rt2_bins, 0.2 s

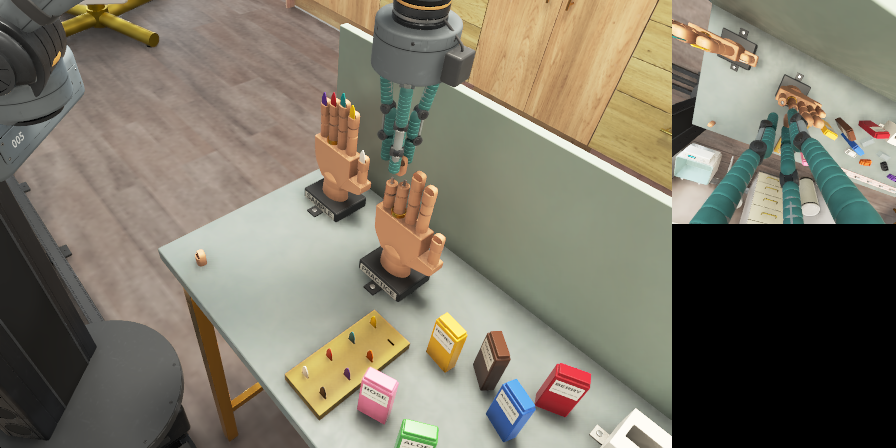R 664 50 245, 0 0 -100, 91 41 0, 19. Base. Camera 625 -529 682, -5 70 -71, 99 11 4

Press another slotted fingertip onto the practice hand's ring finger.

0 134 130 126 127 127 108 238 128 128 128
